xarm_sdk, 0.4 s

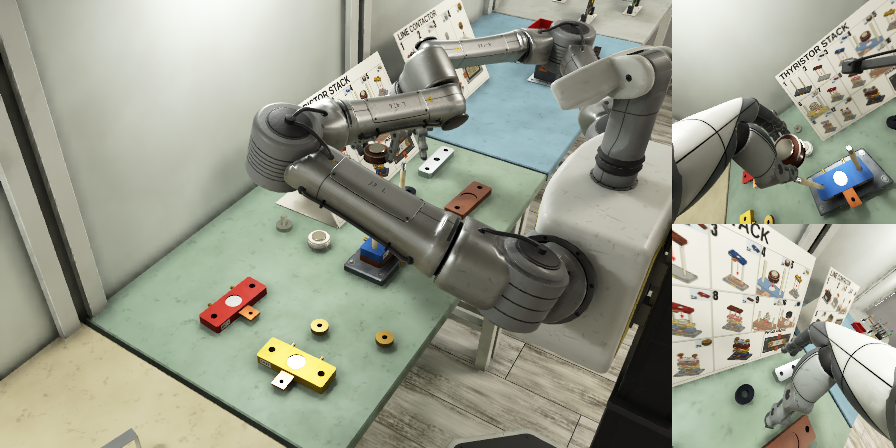R 564 -338 154, 0 0 -100, 64 -77 0, 98, tips 9 -7 134, 25 104 137, 7 109 135, -11 43 71. L 513 -70 282, 0 1 -100, -100 -5 0, 45, tips 14 -20 134, 26 -81 135, 7 -81 135, -11 -47 60. Base. Camera -81 903 987, 46 -64 -62, -81 -58 0
right.set_servo_cartesian([563.7, -338.4, 154.1, 179.9, -0.1, 39.9])
right.set_gripper_position(802)
right.move_thumb(9.2, -7.2, 133.5)
right.move_index(25.3, 104.4, 137.1)
right.move_middle(6.9, 109.4, 135.3)
right.move_ring(-10.8, 43.2, 71.0)
left.set_servo_cartesian([512.6, -69.5, 282.2, -179.9, 0.4, -87.3])
left.set_gripper_position(371)
left.move_thumb(13.5, -19.7, 134.0)
left.move_index(25.9, -81.1, 135.1)
left.move_middle(6.9, -81.1, 135.4)
left.move_ring(-10.9, -47.0, 60.3)
base.move(0.0, 0.0, 0.0)

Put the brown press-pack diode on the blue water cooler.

right.set_servo_cartesian([563.9, -337.5, 154.4, 179.9, -0.1, 39.9])
right.set_gripper_position(806)
right.move_thumb(9.5, -8.0, 133.2)
right.move_index(25.8, 109.4, 135.2)
right.move_middle(6.9, 109.7, 135.3)
left.set_servo_cartesian([493.2, -96.0, 223.4, -179.9, 0.1, -89.2])
left.set_gripper_position(248)
left.move_thumb(17.5, -64.6, 117.1)
left.move_index(22.9, -56.3, 128.2)
left.move_middle(5.9, -57.5, 126.2)
left.move_ring(-10.9, -47.0, 60.4)
base.move(-0.1, 0.0, 0.0)
